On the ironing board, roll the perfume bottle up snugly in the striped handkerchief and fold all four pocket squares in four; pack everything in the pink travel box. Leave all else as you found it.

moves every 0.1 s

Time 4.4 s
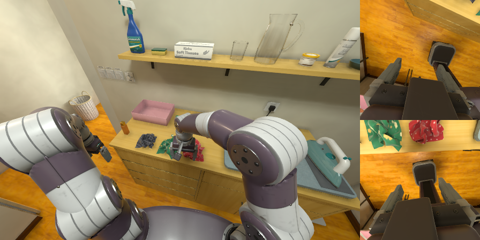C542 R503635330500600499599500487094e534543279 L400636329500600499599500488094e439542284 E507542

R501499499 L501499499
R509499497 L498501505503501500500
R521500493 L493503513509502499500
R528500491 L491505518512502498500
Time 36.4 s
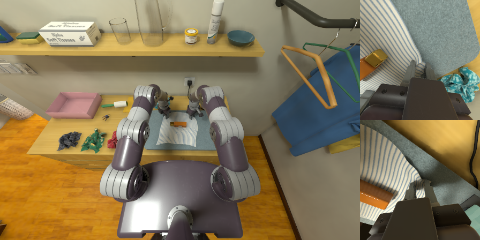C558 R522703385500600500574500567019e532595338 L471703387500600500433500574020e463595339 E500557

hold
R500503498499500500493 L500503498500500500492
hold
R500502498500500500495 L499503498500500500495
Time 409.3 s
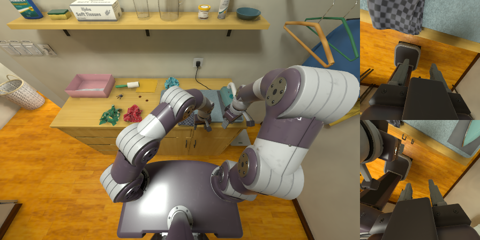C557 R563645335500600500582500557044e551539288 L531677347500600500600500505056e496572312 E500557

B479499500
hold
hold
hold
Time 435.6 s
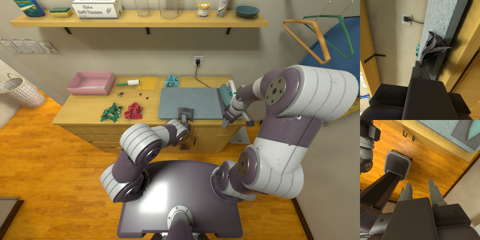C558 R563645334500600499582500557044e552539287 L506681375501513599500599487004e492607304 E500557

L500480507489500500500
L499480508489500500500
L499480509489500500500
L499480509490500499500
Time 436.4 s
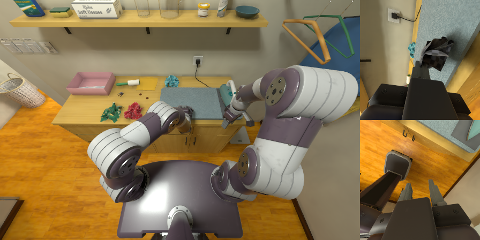C558 R563645334500600499582500557044e552539286 L506665382501542591500591458004e484580303 E500557

L498481508491500500500
L498483507491500500500
L499489504
hold
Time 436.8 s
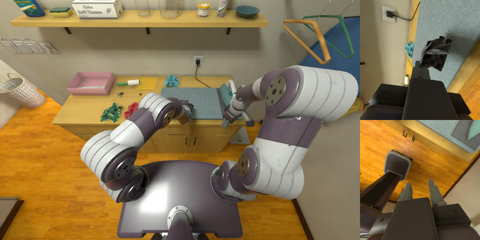C558 R563645334500600499582500557044e552539286 L506659386501552585499585448004e481572304 E500557

hold
hold
hold
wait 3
L498497502497503496500
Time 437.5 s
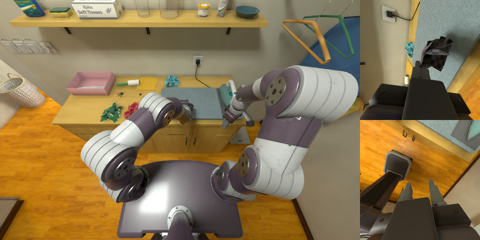C558 R563645334500600499582500557044e552539286 L506659386501552585499585448004e481572304 E500557

L497495504495506493500
L496494505494507491500
L496493505494507491500
L496493504493507493500
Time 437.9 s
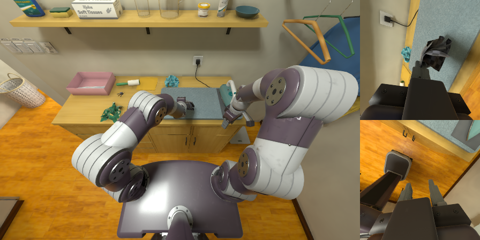C558 R563645334500600499582500557044e552539286 L505657388515558580504580441004e474570303 E500557

L496494504492506495500
L496494504492506495500
Re500499500 L495494505492505496500e483512491
Re500498500 L490496505492503498500e485519489
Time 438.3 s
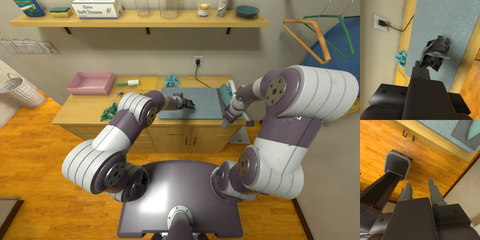C558 R563645334500600500582500557044e552538286 L503655390526566571504572431004e468571301 E500557

Re500499501 L493494504492503499500e488519491
Re500499501 L497493503492505498500e492511499
L498493503492505498500e495501507
L497494504492503500500e499495511
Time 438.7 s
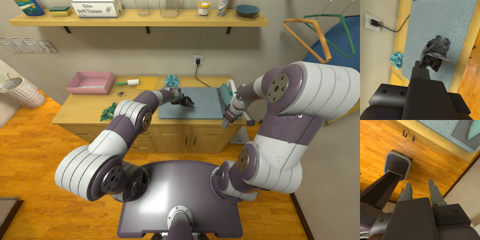C558 R563644334500600499582500557044e552537287 L501652392531573561501564423004e464575301 E500557

L494495504492501503500
L494495504492500503500
L493495503492500503500
L492494504492499505500
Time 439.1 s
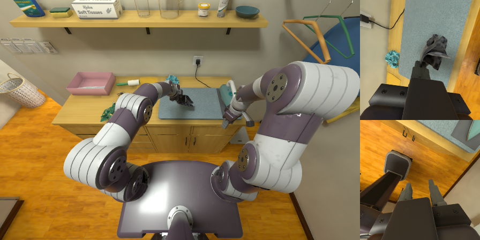C558 R563645334500600499582500557044e552538287 L499651394528581551498554416004e464573306 E500557

L492494504492498506500
L493495504492497507500
L492495505493496507500
L492494505494495508500
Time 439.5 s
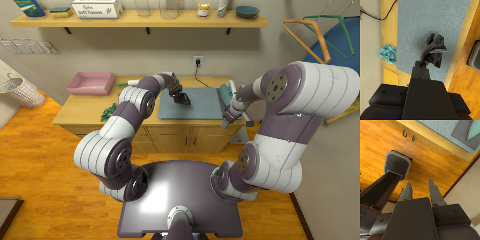C558 R563645334500600500582500557044e552538287 L496649397518589542496543410004e466572311 E500557

L492494504494494509500
L491494504494493510500
L491494504495494509500
L494496502497496506500
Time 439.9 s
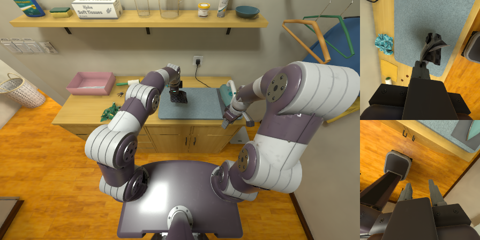C558 R563645334500600500582500557044e552538287 L492647399502594535499535406004e469573316 E500557

L498498500
hold
hold
hold
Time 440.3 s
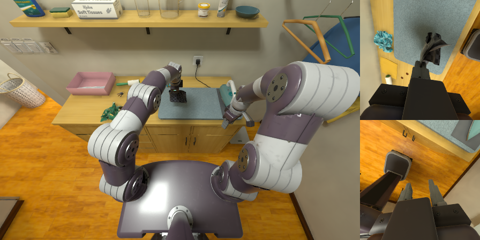C558 R563645334500600499582500557044e552538287 L492647399499594534500534406004e470574317 E500557

hold
hold
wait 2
Re500504497
Re499503497 Le500498501
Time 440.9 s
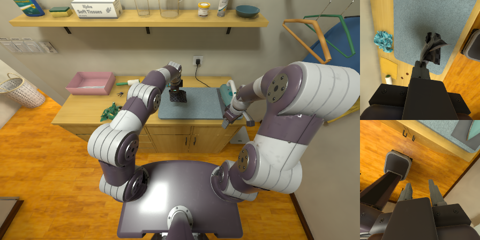C558 R563644334500600499582500557044e552537287 L492646399500594534500534406004e470573317 E500557

hold
hold
hold
hold
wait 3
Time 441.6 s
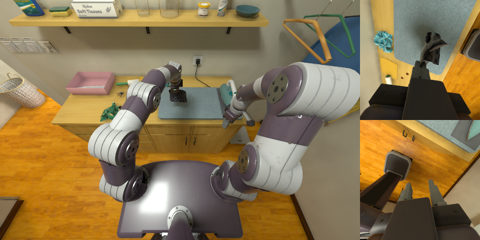C558 R563644334500600499582500557044e552538286 L492646399500594534500534406004e470572317 E500557

L488499496500500505500
Re501500501 L477500493500500510500e499491498
Re500502499 L473500492500499512500e500487498
L473499492500499513500e500490499
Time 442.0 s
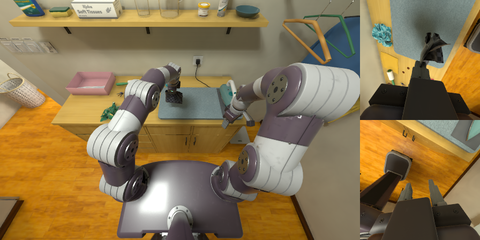C558 R563645334500600499582500557044e552538286 L484646397489593534496534406004e470569316 E500557

L473499492500499513500
L473499492501499513500
L472500492500500513500
L473499492500501512500
